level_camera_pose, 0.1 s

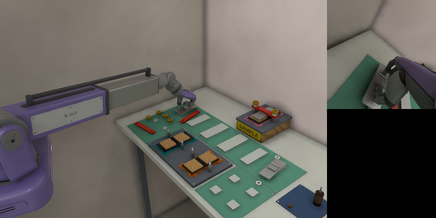R 67 752 1294, -1 100 0, 87 1 49, 10, tips 17 26 104, 18 68 105, 7 32 76, -8 28 69, -16 30 59. Base. Camera 766, -3 50 87, 100 7 0
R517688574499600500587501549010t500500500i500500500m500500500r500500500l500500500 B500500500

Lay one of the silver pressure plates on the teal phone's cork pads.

R515683567499600500587501549000t500503499i501495498m500499497r500499497l500501500
